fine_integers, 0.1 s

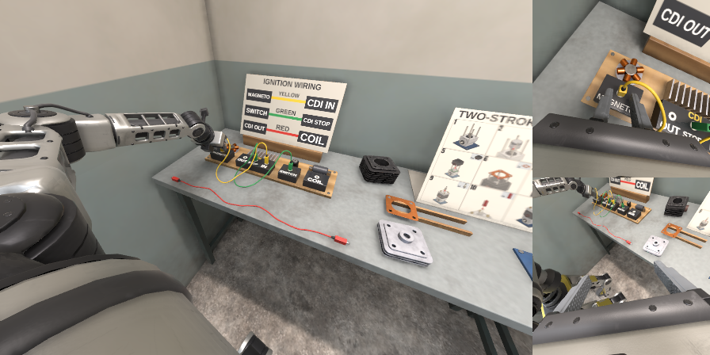R 266 -235 311, 34 69 -64, 88 -48 -5, 110. L 526 568 70, 61 25 -75, 38 -92 0, 30. Base. Head 35 40. Camera 110 48 446, 63 44 -64, 57 -82 0
26560,-23475,31098,-21509,-12418,-9610,11000,52564,56812,7007,-27618,-5430,-10396,2982,0,0,0,6055,7001

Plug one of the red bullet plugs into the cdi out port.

26514,-23484,31108,-21507,-12418,-9618,11000,49735,55795,8906,-27423,-4906,-10174,2982,-9,0,1,6055,7001
